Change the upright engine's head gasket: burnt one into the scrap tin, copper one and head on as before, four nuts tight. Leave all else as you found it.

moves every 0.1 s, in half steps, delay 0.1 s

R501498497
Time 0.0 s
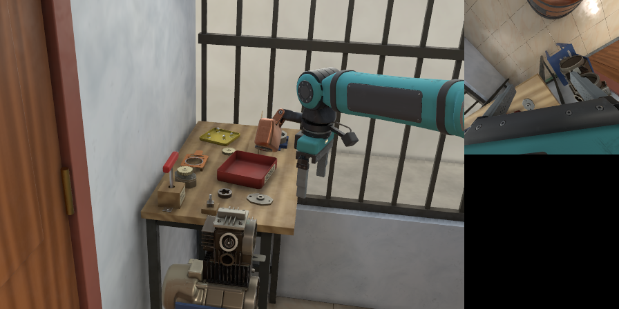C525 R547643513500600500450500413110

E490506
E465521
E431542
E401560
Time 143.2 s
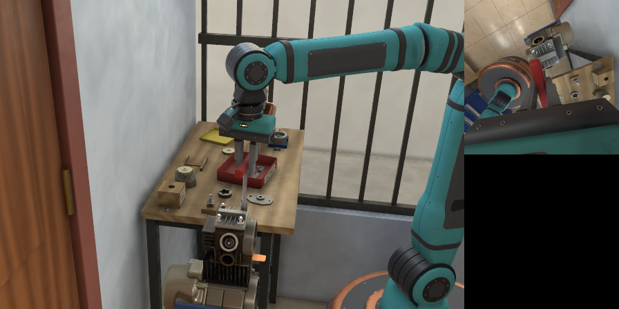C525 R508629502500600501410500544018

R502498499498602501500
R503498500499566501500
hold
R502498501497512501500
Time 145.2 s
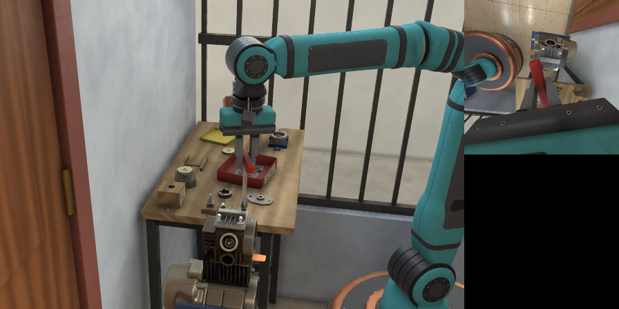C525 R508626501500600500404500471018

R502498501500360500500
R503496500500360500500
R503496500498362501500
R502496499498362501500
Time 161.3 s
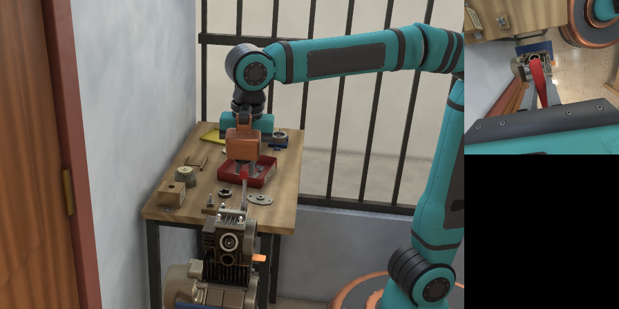C525 R508629501500600500595500469018

R503498501500640500500
R503498501500640500500
R503498500500638500500
R503498500500638500500
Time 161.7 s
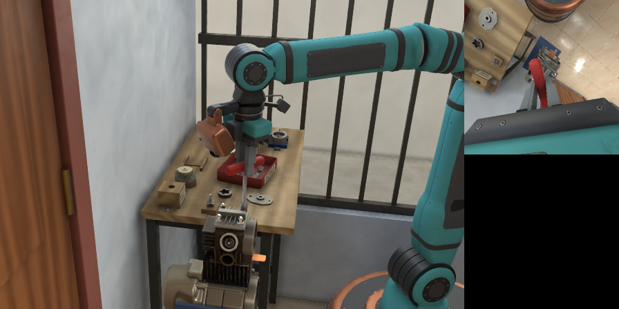C525 R508629502500600500543500410018

R502498501500638500500
R502498501500638500500
R502498500500638500500
R502498500500640500500
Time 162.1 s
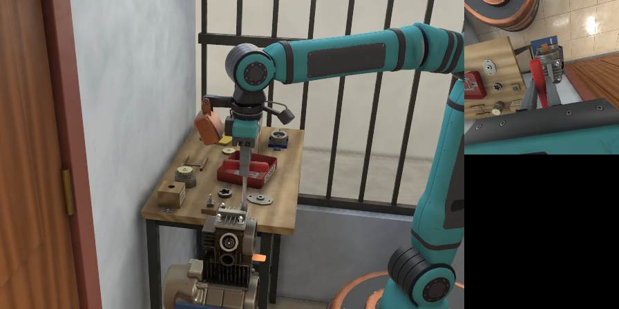C525 R508629502500600500476500403018

R503498501500640500500
R503498501500640500500
R503498500500638500500
R503498500500638500500
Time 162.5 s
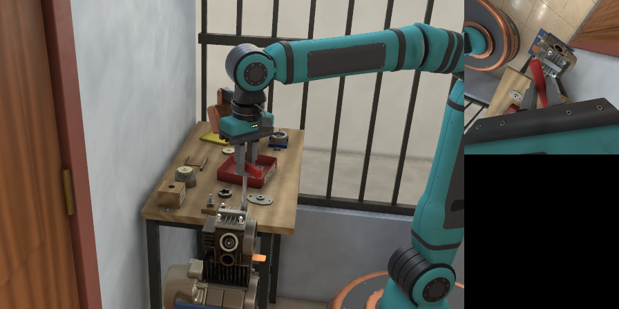C525 R508629502500600500413500451018

R503498499498636499500
R502498500498622500500
R502498500498602500500
R502498500500568500500
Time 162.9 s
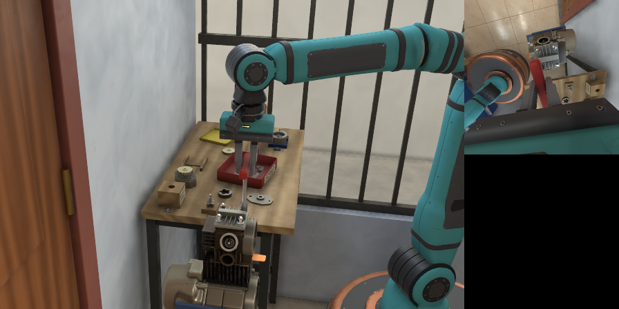C525 R508629502500600500402500521018

hold
hold
hold
hold
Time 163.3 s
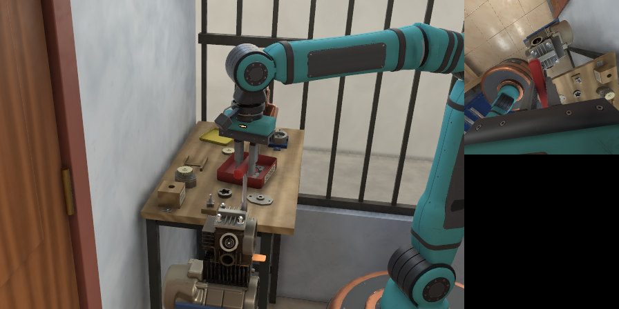C525 R508629502500600500409500541018

R503498501500490500500
R503494501500476500500
R503480501500474500500
R502464499500478500500
R499460498500468500500
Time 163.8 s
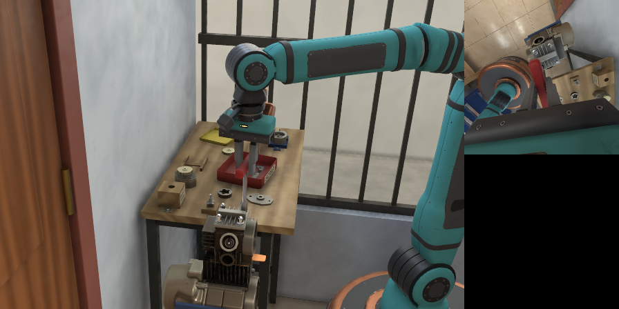C525 R508629502500600500405500532018

R497470497500446500500
R492484494500412500500
R488492492498386500500
R483494489498370500500
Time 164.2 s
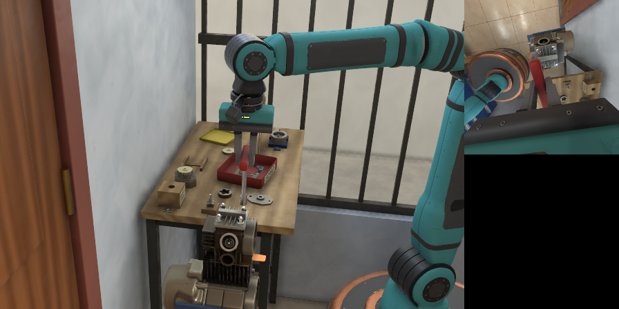C525 R507624501500600500400500505018

R480496485500362502500
R477498482499360502500
R474498481499360502500
R473498479500360500500
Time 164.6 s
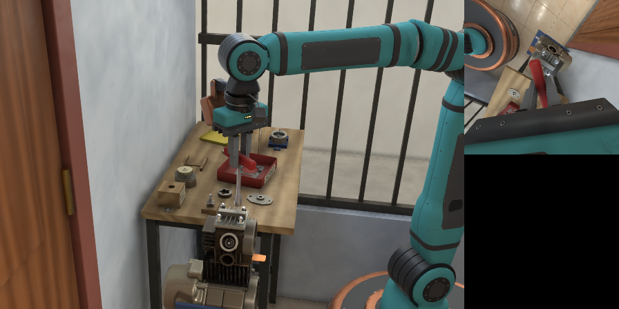C525 R504623499500600500425500434018

R474496479500360500500
R475496481500358500500
R475496481500358500500
R477498483498360500500
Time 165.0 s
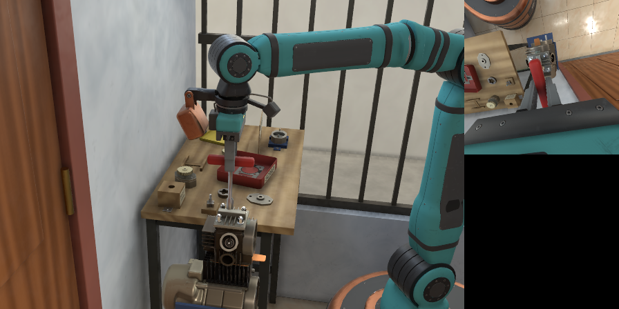C525 R499623495500600500496500400018

R480498484498360500500
R485498488499360502500
R487496491499358502500
R493496496500360500500
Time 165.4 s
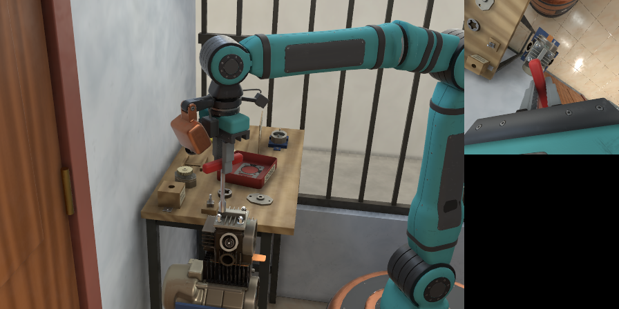C525 R495623492500600500570500429018

R498498497500360500500
R502500499500360500500
R502502502500360500500
R502504502500358500500
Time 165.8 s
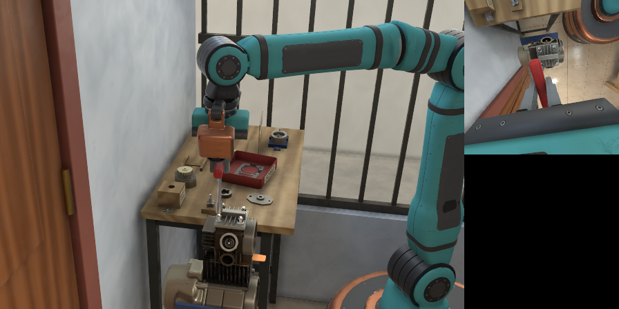C525 R494624491500600500600500502018

R502506502500364500500
R502506501500386500500
R502508501500414500500
R503514500500450500500
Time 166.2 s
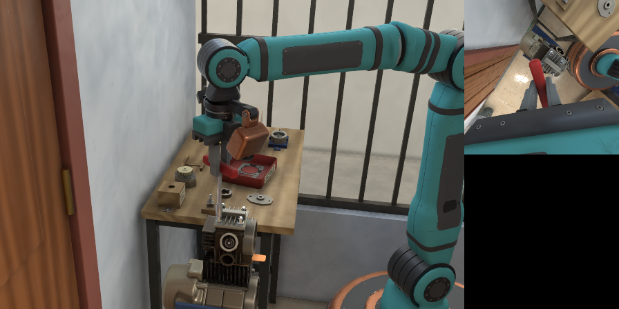C525 R494625492500600500570500571018

R503520500500480500500
R503516501500516500500
R503510501500548500500
R503502501500586500500
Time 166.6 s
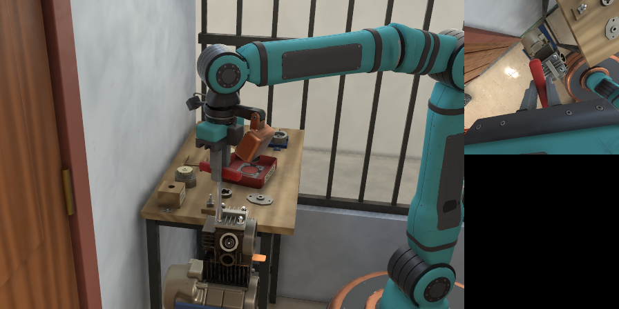C525 R494628492500600500555500583018

R503498500500616500500
R501498501499636499500
R502498501498642499500
R502498501498644499500
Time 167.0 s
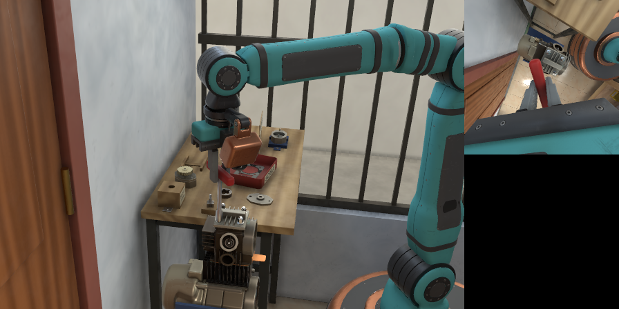C525 R494628492500600501592500539018

R502498500500644500500
R502498500500644500500
R502498500500644500500
R503498501498646501500
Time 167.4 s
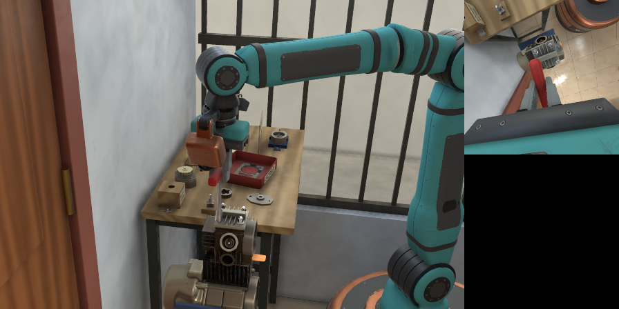C525 R494628492500600500591500458018

R503498500498646501500
R503498500499646501500
R502498501500644500500
R502498501500644500500
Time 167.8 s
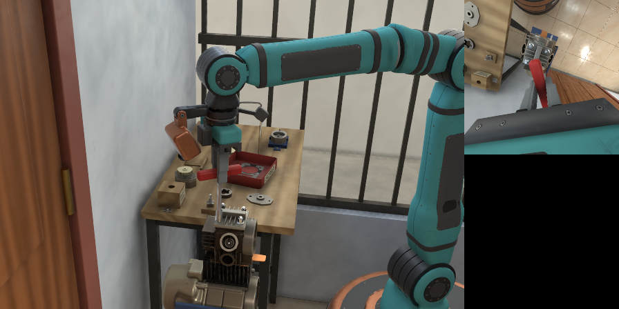C525 R494628492500600500530500405018

R502498500498644500500
R502498500500644500500
R503498501500644500500
R503498501499644498500
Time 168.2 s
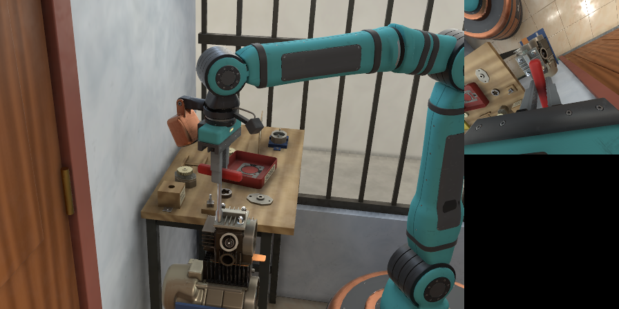C525 R494629492500600500441500419018

R503498500499646499500
R503498500498646499500
R503498499500646500500
R502498500498644500500
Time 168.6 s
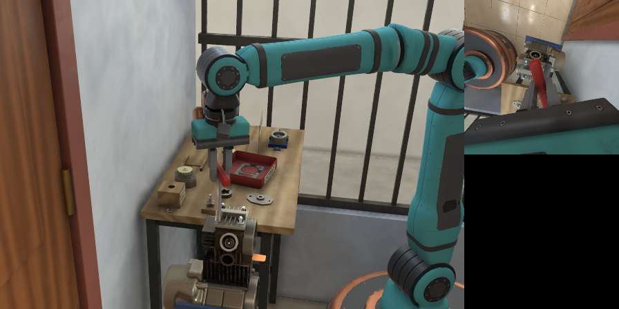C525 R494629492500600500402500480018

R502498500498644500500
R502498500498642500500
R502498499500624500500
R503498500498600501500
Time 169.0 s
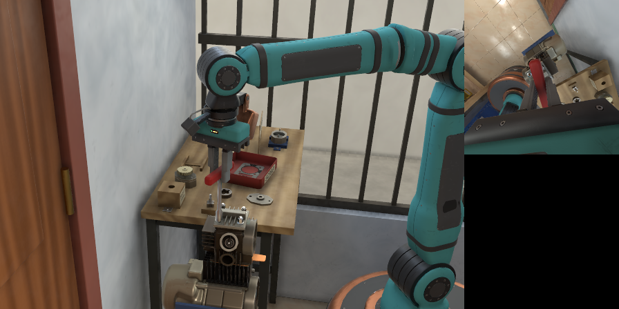C525 R494629492500600500419500559018

R503498500497562500500
R503496500497532500500
hold
hold
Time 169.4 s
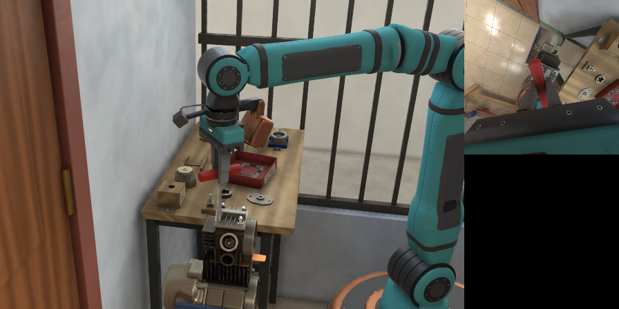C525 R494629492500600500454500589018

hold
R502484501
R502474501498496499500
R502474501498474499500
